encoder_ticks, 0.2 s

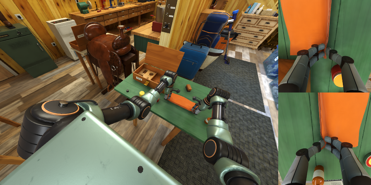R joints 47 -10 48 1 -92 6, 638 -101 24, 3 14 -99, 100 1 4, 0, tips 0 -7 146, 12 7 147, -12 7 147. L joints 45 -10 51 0 -93 8, 635 119 25, 4 -14 -99, -100 -2 -4, 0, tips 0 10 147, 12 -7 148, -12 -6 147. Torso joints 651. Base. Camera 108 54 660, 53 36 -77, 57 -82 1
2579,1934,2589,2062,1002,2120,0,0,-7,146,12,7,147,-12,7,147,2563,1936,2623,2054,987,2135,0,0,10,147,12,-7,148,-12,-6,147,651,0,0,2048

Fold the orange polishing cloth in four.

2559,1932,2624,2058,988,2119,28,0,-27,146,12,26,147,-12,27,147,2544,1933,2655,2049,973,2134,34,0,31,146,12,-29,147,-12,-30,147,651,0,0,2048
